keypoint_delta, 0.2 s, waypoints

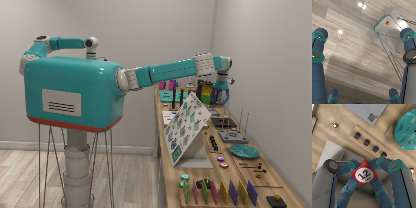R 367 425 1516, 0 100 1, -17 1 -99, 28, tips 0 -19 123, 20 0 123, 0 22 123, -21 0 123. L -370 387 1736, 0 100 0, 95 0 -30, 126, tips 0 73 123, 73 0 123, 0 -73 123, -73 0 123. Base. Camera 665, 2 29 96, 100 -6 0

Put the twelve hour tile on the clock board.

R499499498497500486502500516t500506498i492500497m498491496r511500496 L500500499499499500499499500 B517501513
